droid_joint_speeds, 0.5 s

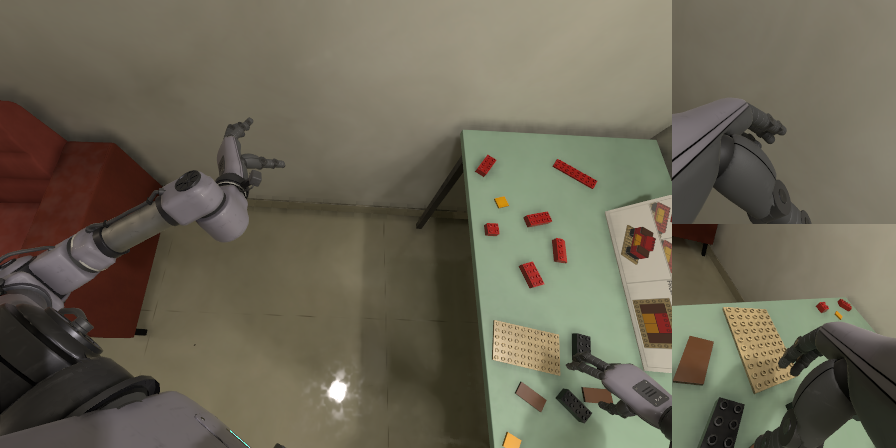R joints 10 42 77 76 -78 -73, 450 -475 70, 0 0 -100, 50 87 0, 75, tips 14 1 124, 25 91 126, 5 91 125, -11 40 66, -27 38 60. L joints -19 48 131 159 68 -53, 462 400 247, 83 -5 -56, -23 -94 -25, 96, tips 15 12 123, 26 -106 124, 5 -106 125, -16 -106 122, -40 -102 103. Torso joints 525. Base. Camera 206 31 832, 30 20 -93, 56 -83 0

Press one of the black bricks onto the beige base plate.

[0.14, 0.03, -0.26, 0.05, -0.32, -0.53, 0.23, 0.002, 0.002, 0.000, 0.000, 0.000, 0.000, 0.000, 0.000, 0.000, 0.000, 0.000, 0.000, 0.000, 0.000, 0.000, 0.00, 0.00, 0.00, 0.00, 0.00, 0.00, 0.00, 0.000, 0.000, 0.000, 0.000, 0.000, 0.000, 0.000, 0.000, 0.000, 0.000, 0.000, 0.000, 0.000, 0.000, 0.000, 0.000, 0.000, 0.000, 0.000]
